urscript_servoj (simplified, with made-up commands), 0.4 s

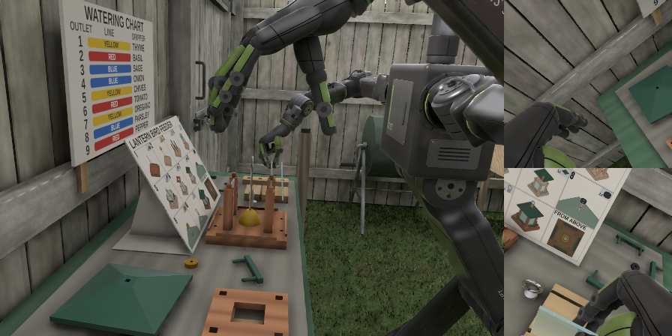R joints 101 84 -116 126 63 -47 56, 404 -298 944, -9 22 -97, 100 0 -9, 0, tips 15 39 124, 24 52 126, 6 52 125, -10 41 57, -22 41 52. L joints 50 90 -11 90 90 -92 0, 388 543 1210, 0 0 -100, -100 0 0, 96, tips 15 12 123, 21 -106 124, 4 -106 125, -13 -107 122, -28 -104 102. Torso joints 450. Base. Camera 382 971 1271, 7 -96 -26, -100 -8 4
right: servoj([1.7577, 1.4644, -2.0271, 2.1939, 1.1035, -0.8180, 0.9860])
right: rq_move(255)
right: set_thumb([0.015, 0.039, 0.124])
right: set_index([0.024, 0.052, 0.126])
right: set_middle([0.006, 0.052, 0.125])
right: set_ring([-0.010, 0.041, 0.057])
right: set_little([-0.022, 0.041, 0.052])
left: servoj([0.8744, 1.5682, -0.1905, 1.5654, 1.5688, -1.6096, -0.0043])
left: rq_move(0)
left: set_thumb([0.015, 0.012, 0.123])
left: set_index([0.021, -0.106, 0.124])
left: set_middle([0.004, -0.106, 0.125])
left: set_ring([-0.013, -0.107, 0.122])
left: set_little([-0.028, -0.104, 0.102])
set_torso([0.450])
set_base([0.000, 0.000, 0.0000])

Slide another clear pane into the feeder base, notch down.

right: servoj([1.8712, 1.4966, -1.8868, 2.2116, 1.3338, -0.9984, 0.8474])
right: rq_move(254)
right: set_thumb([0.017, 0.057, 0.116])
right: set_index([0.021, 0.041, 0.122])
right: set_middle([0.005, 0.044, 0.121])
right: set_ring([-0.010, 0.043, 0.056])
right: set_little([-0.021, 0.041, 0.052])
set_base([0.000, 0.000, -0.0001])
